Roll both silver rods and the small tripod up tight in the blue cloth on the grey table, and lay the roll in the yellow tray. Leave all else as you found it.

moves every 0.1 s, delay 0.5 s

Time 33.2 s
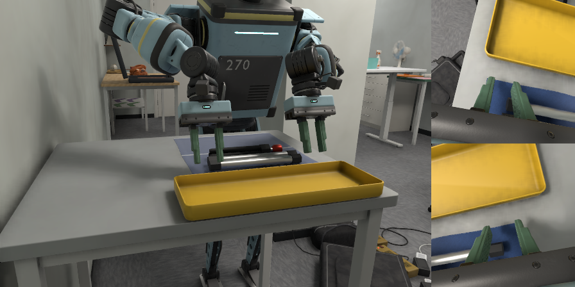C516 R499556422512591461404501473040e437479489 L561556439511591461404500473029e590514529

R500513500 L499516499
R500511500 L500513500
R500508500 L500509500
hold
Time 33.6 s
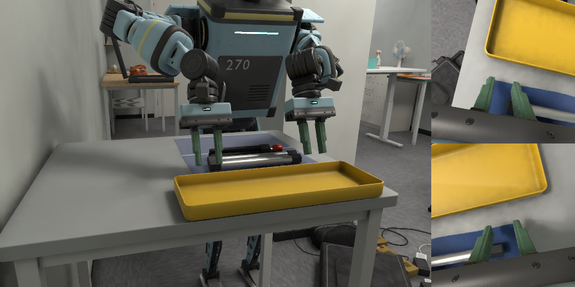C516 R499558422512591461404501473029e437479489 L561558439511591461404500473029e589514529

L500503500
R499504500501500501500
hold
hold
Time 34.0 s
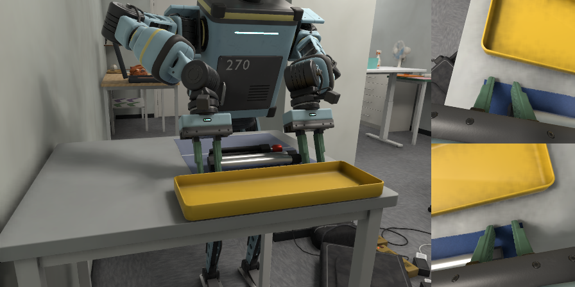C516 R500563422512591461404501473029e439482488 L561564439511591460404500473029e587516530

R499504500500500500495 L500503500501500500495
hold
R499503500501500501495 L500503500501500500495
hold
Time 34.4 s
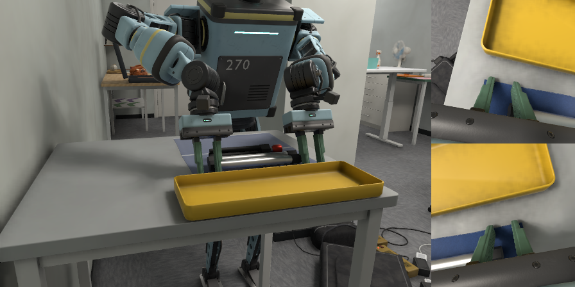C516 R500563422511591461404501473029e439482488 L561564439511591460404500473029e587516530

R498503500500500501495 L501503500500500500495
hold
R498503500500500501495 L501503500501500500495
hold
